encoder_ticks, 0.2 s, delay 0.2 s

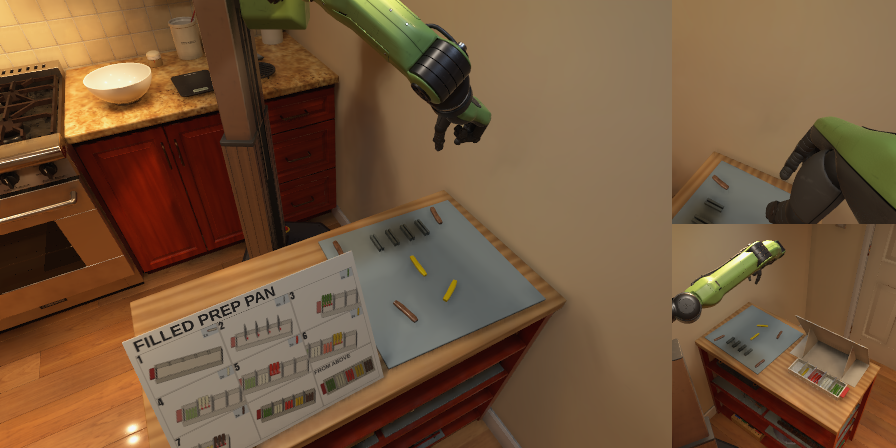R joints -46 114 57 64 102, 462 -537 412, -10 24 -97, 88 47 2, 16, tips 15 25 125, 15 69 126, 6 44 74, -10 40 66. Torso joints 903. Base. Camera 283 -1209 830, -5 72 -69, 100 6 -1
1529,3346,2695,2778,3214,16,15,25,125,15,69,126,6,44,74,-10,40,66,903,0,0,2048

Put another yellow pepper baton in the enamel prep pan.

1528,3347,2695,2778,3214,16,15,25,124,14,69,125,6,44,74,-10,40,66,855,0,0,2048
